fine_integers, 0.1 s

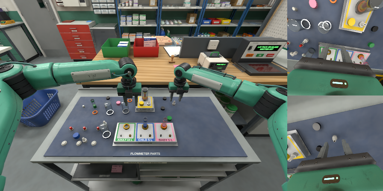R 683 -207 63, -1 1 -100, 0 -100 -1, 46. L 568 66 141, 0 -1 -100, -1 -100 1, 42. Base. Head 0 41. Camera 141 0 573, 75 0 -66, 0 -100 0
68330,-20730,6318,-31361,40,173,4609,56818,6615,14074,31307,-112,38,4237,0,0,0,14,7170

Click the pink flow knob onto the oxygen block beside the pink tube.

68325,-20744,6320,-31362,40,158,4608,61018,10393,13781,31341,-108,87,4237,-8,20,-1,14,7170
